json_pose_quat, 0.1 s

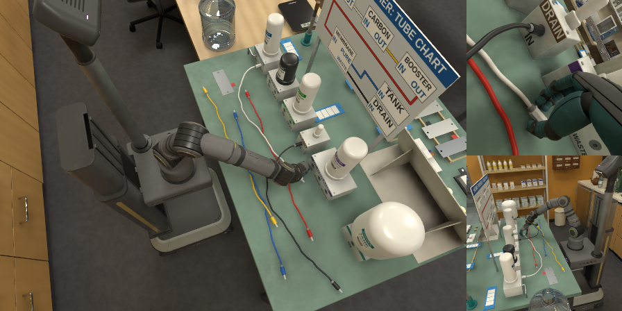R 492 -219 13, 9 -12 -99, 94 33 4, 24, tips 12 21 104, 20 57 105, 5 57 105. Base. Camera 124 -493 1043, 14 39 -91, 94 -34 0
{"arm": {"position": [0.492, -0.219, 0.013], "rotation": [0.070, 0.576, 0.814, -0.024], "gripper": 0.024, "thumb": [0.012, 0.021, 0.104], "index": [0.020, 0.057, 0.105], "middle": [0.005, 0.057, 0.105]}, "base": [0.000, 0.000, 0.000]}

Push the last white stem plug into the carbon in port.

{"arm": {"position": [0.492, -0.219, 0.012], "rotation": [0.070, 0.576, 0.814, -0.023], "gripper": 0.013, "thumb": [0.013, 0.030, 0.102], "index": [0.019, 0.053, 0.104], "middle": [0.005, 0.053, 0.104]}}
